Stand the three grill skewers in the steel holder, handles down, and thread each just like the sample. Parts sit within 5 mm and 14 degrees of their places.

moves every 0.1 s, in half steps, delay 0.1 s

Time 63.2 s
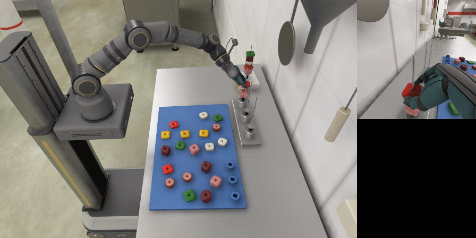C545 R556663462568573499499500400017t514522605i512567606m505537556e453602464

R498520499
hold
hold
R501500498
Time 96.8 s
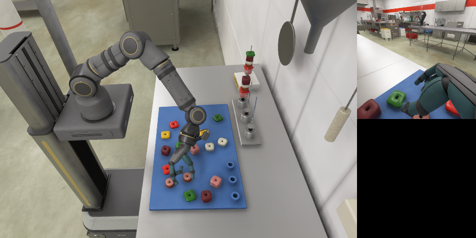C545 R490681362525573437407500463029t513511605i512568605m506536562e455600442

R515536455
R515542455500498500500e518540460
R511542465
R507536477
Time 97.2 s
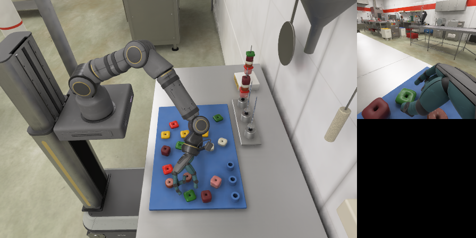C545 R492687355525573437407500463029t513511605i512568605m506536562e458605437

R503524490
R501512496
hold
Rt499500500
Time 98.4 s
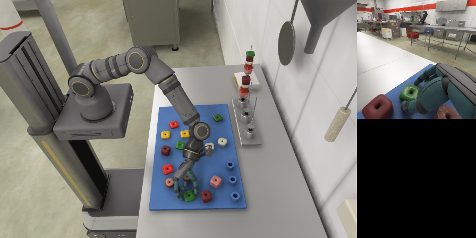C545 R493690353525573436407500463026t514513605i513567605m506536562e459609434

Rt499505500
hold
Rt498505500
Rt498505499
Rt498506499
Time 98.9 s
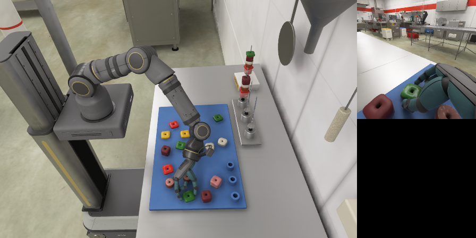C545 R493690353525573436407500463023t514517605i513568605m506536562e459609434

hold
hold
Rt499500500i500499500
Rt499504499i501495500
Rt499508498i501490499m500500498
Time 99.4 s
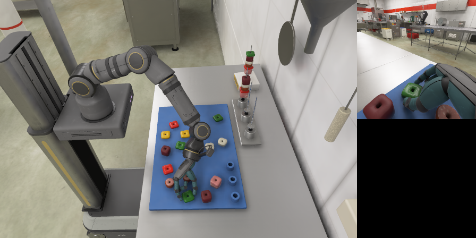C545 R493690353525573436407500463020t514520605i512568605m506536562e459609434

Rt499509498i501490499m500500497
hold
Ri500490499m500500497
R503502500m500500497
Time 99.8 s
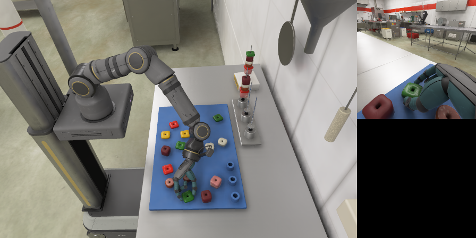C545 R493690352525573436407500463018t514521604i513566605m506536558e459609434

hold
R503496500
R503472505501498498500t500508498m500500497
R506446518500494500500
R513430550500486500500t501505499i501494499
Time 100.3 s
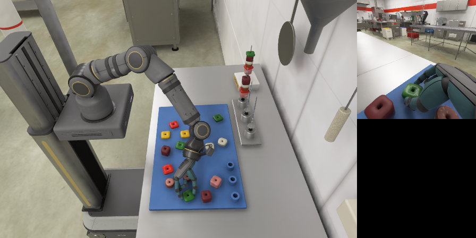C545 R493688353526573437408500462017t513522604i512565605m506536555e459608434

R520432585500476500500t501503500i501497500m500501499
R528440610500468500500m500501501
R531446621500466500500t500504499i500496500e453436571
R534448621500464500500t500506499i500494500e451446564
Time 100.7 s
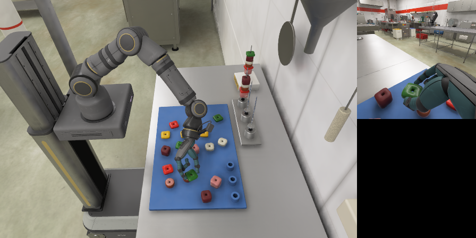C545 R497677368535573441414500449018t514521604i513566605m506537554e453596443

R538448619502464501500i500493499e451452555
R542448617502464501500t501507499i501492499m500500499
R545448617500464500500t501508498i501491499m500500498
R548448617500464500500t501506499i501495500
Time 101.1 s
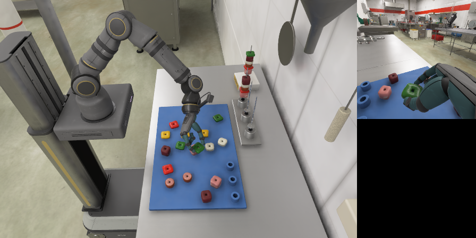C545 R504667389547573451428500431018t514521605i513565605m506537555e444587453

R549448615500464500500t500504499i500497500m500500501
R554448613500464500500t500503499
R558448612500464500500m500500502
R559446610500464500500m500500502
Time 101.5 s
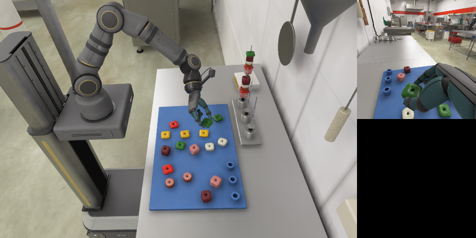C545 R513658410557573462444500417018t514521604i512566606m506537555e436582457

R562448610500464500500
R564446607500464500500
R567448606500464500500
R570448603500464500500
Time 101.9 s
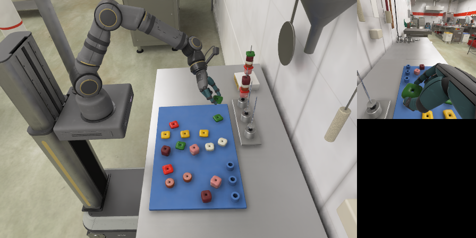C545 R524649430563573475464500407018t514521604i512566605m506537557e433580459

R571448602501464498500t500505499i500495499
R574448602501464498500t500506499i500494499m500500499
R571448599501464498500i501493499e518520523
R563456587500468500500t500508499i501493499m500500498
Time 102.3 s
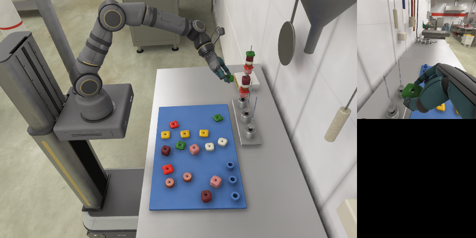C545 R537640449567573489484500401018t514521604i512565605m506537556e435582462

R551464569500476500500i501492499m500500498
R533478541501484498500t501509498i501491499m500500498
Rt501510498
R503496503t501507499i501494500
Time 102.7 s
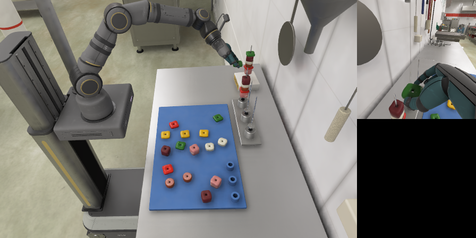C545 R545634461568574499498500400017t514521604i512565605m506537554e438586465

Rt500504500i500496500
Rm500500502
R500500497
Rt501504499m500500502
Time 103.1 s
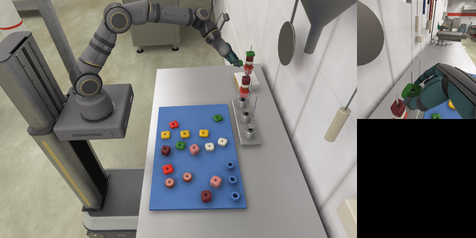C545 R545634461568573499499500400018t513521605i512566605m506537554e438586465

R500500494
hold
hold
R500500497
